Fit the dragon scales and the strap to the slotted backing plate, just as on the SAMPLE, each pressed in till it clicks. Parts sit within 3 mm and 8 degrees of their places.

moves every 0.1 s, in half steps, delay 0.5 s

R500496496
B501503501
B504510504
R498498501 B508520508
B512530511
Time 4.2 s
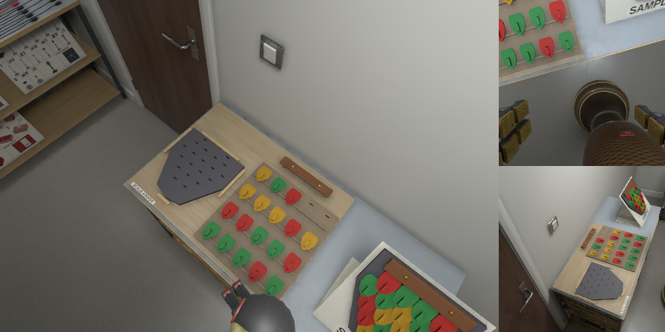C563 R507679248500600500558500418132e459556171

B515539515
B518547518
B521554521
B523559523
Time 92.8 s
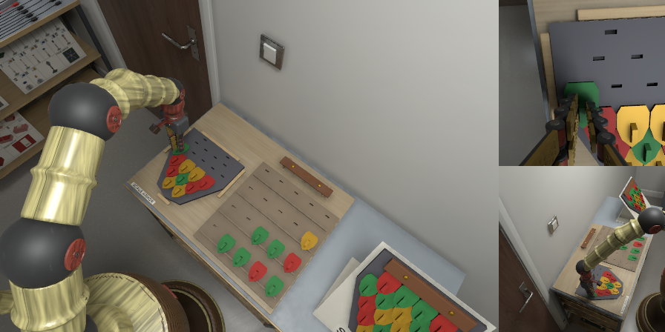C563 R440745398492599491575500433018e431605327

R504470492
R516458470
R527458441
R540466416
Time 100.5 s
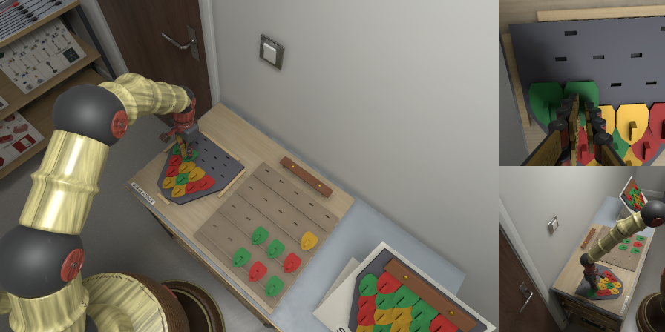C563 R449745390492599490575500434007e436602324

hold
R499508496501500497513
R499500496504500494500
R499498496
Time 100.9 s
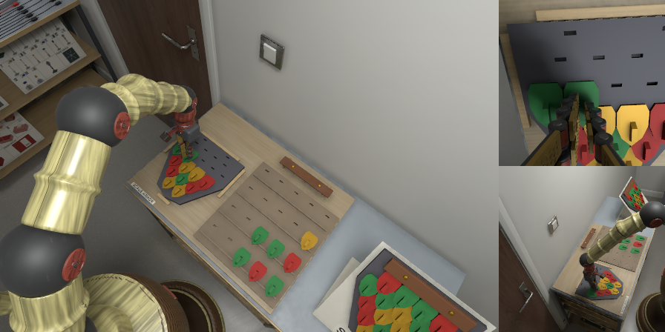C563 R449745390490599489575500434007e437604325

Re497494505
hold
hold
R501498496502500499500
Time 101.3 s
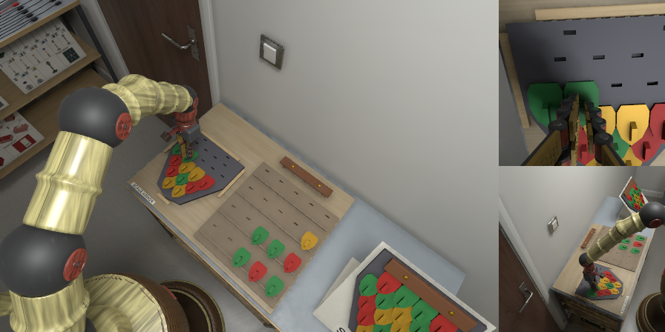C563 R449745390491599489575500433007e436603324

hold
hold
hold
R499486496
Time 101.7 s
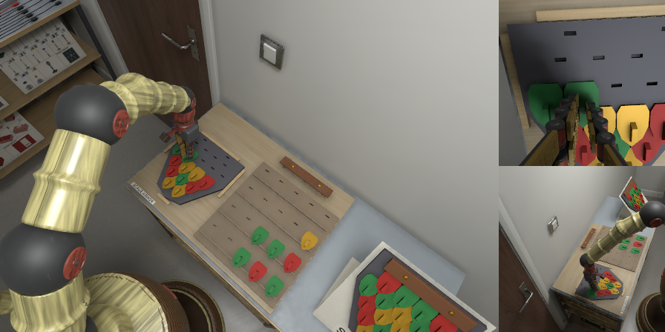C563 R449745390492599490575499434019e436602324

R502474493
R521460481
R545454463
R568464444
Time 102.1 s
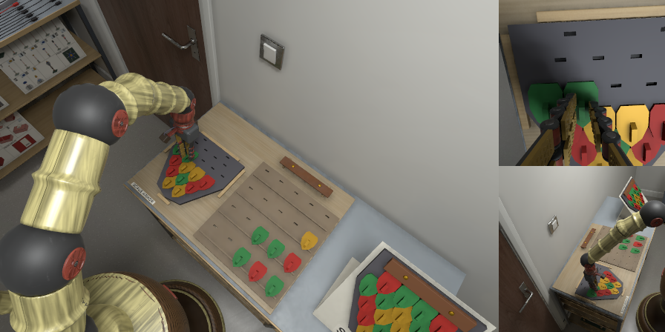C563 R449745390492599491575500434019e436601324

R582480434
R587492430
R587496432
R587498430
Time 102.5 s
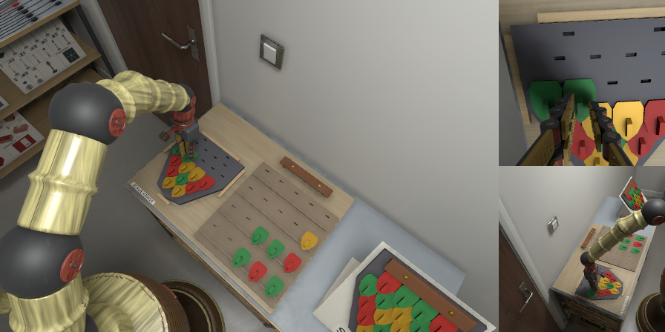C563 R452740388493599491575500433020e438596319

R587496432
R587496430
R589496430
R589498430
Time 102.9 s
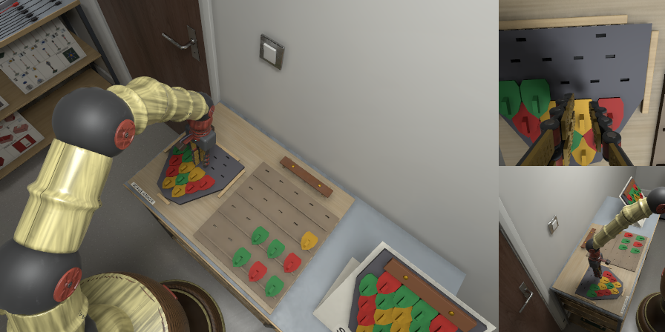C563 R469736374492599491575500433020e447592311

R587496432
R587496430
R587496432
R587498430
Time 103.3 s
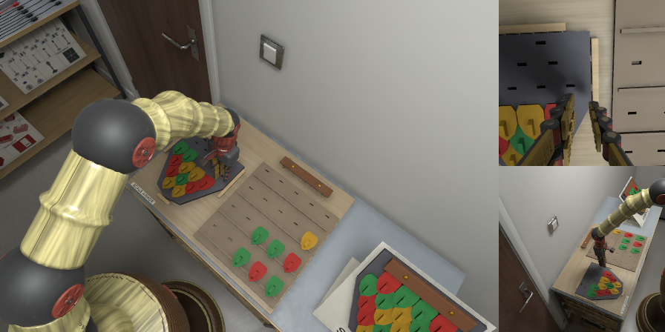C563 R487737360492599491575500433020e456590304

R587498432
R587496432
R589496431
R589496431
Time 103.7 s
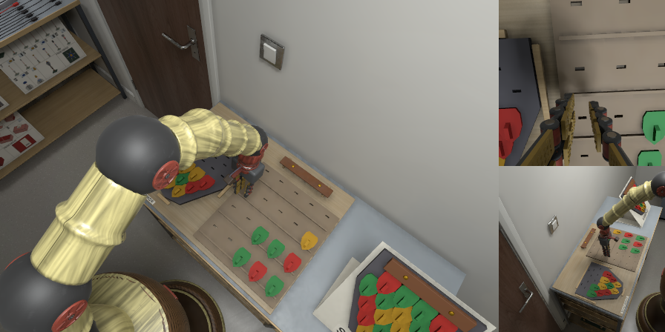C563 R506736346492599491575500433020e466590297

R587498430
R587498432
R585500433
R579506439
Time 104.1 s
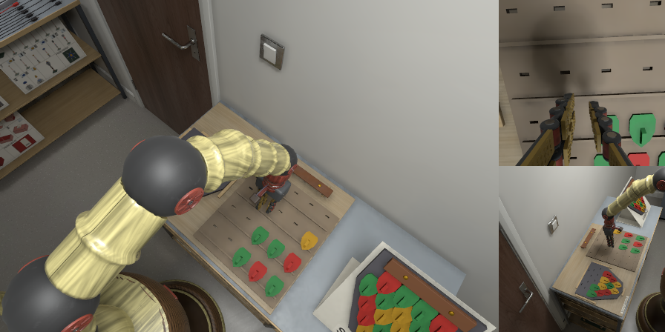C563 R524736332492599491575500433020e476591289

R565512448
R540520466
R517520486
R501512497
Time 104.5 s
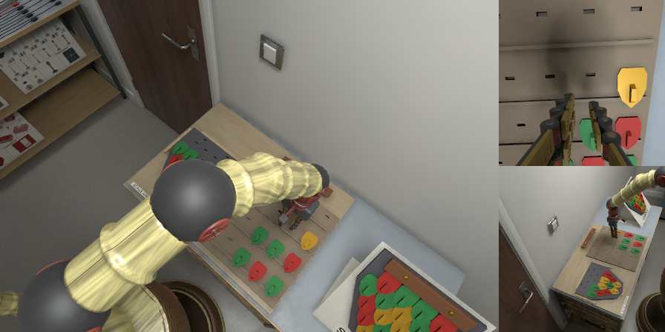C563 R545737316492599492575500433020e485595282

hold
hold
R497496499500500500500
hold
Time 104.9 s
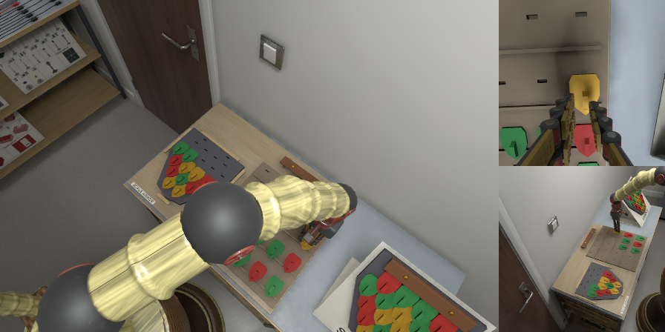C563 R555740308492599491575501434020e492600279

R498502501
R499512503
R499516503
R498516501
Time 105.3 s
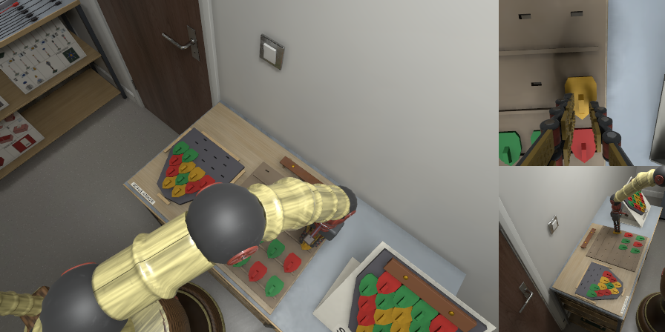C563 R555742308492599491575500434020e492600279

R498510501500500500480
R496506499
hold
hold
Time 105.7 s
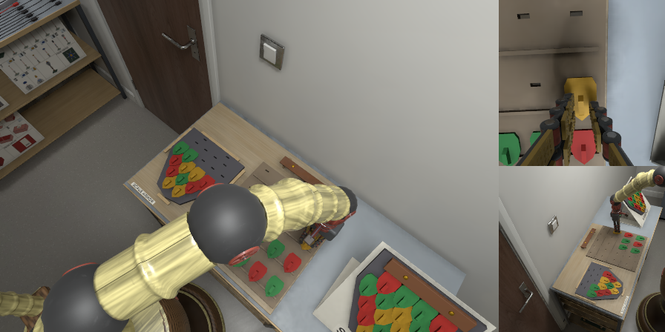C563 R555744308492599491575500434020e493602279

hold
hold
hold
hold
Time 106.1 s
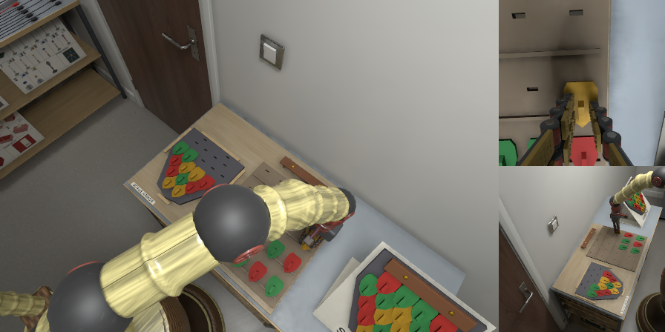C563 R555746308492599491575500434020e494603280

hold
hold
hold
hold
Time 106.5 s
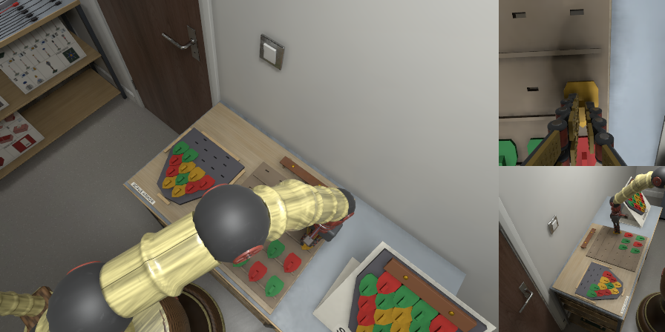C563 R555746308492599491575500434007e494603280

R494496502
hold
hold
hold
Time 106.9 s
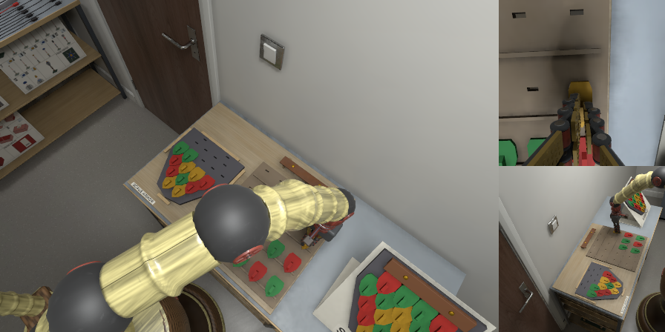C563 R555746308492599491575500434003e494603280

R497484499
R496470499
R484448509
R465440522
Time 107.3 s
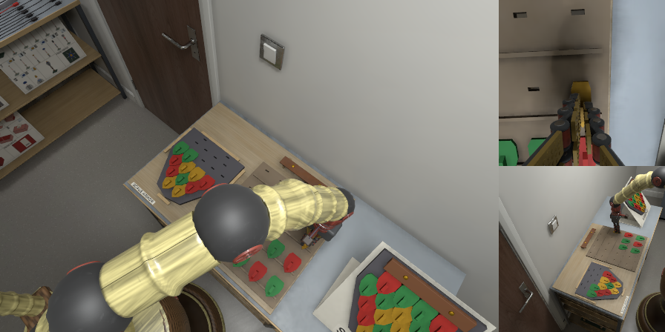C563 R555746308492599491575500434003e494603280

R441450544
R418474560
R408490567
R406494568
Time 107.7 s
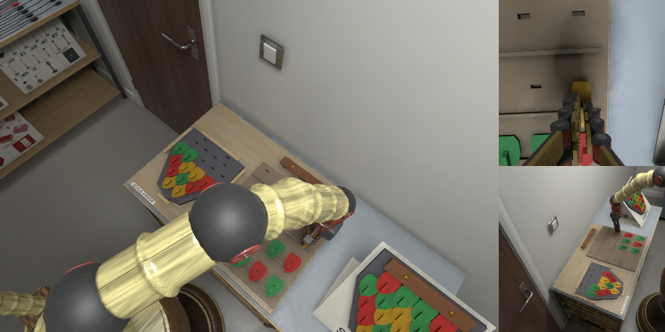C563 R554741309492599491575500433003e491599279

R408496565
R408496565
R408498565
R408496567
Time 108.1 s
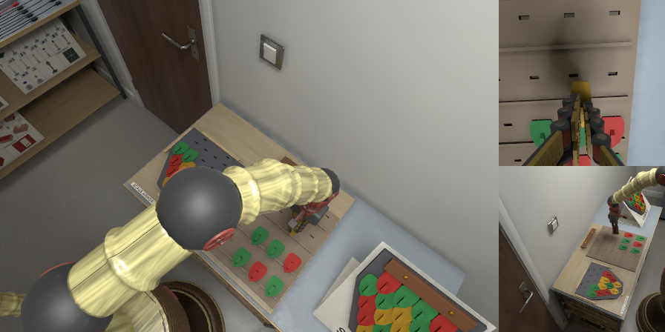C563 R539735320493599490575499434003e481592284

R408496567
R408496567
R408498565
R409496565
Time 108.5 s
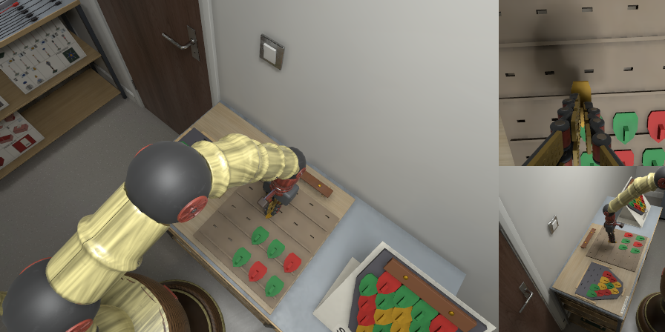C563 R520735335493599490575499434003e471590291

R409496565
R410496567
R410498567
R410498567
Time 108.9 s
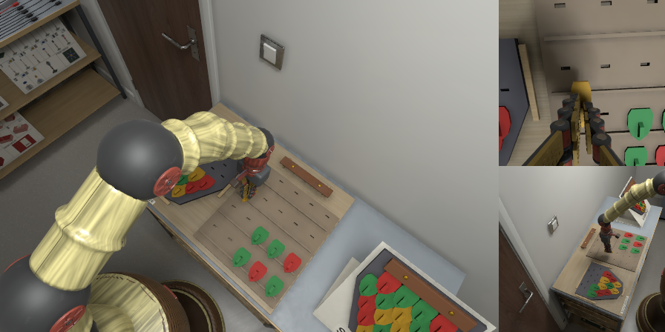C563 R498734351493599490575499434003e461589299

R409498565
R411502564503500501500
R420514557
R436526548
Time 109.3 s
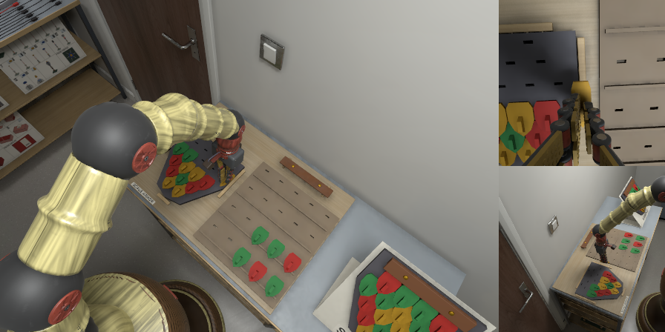C563 R482734364493599490575499434003e451590306

R462530527
R486526509
R499514498
hold
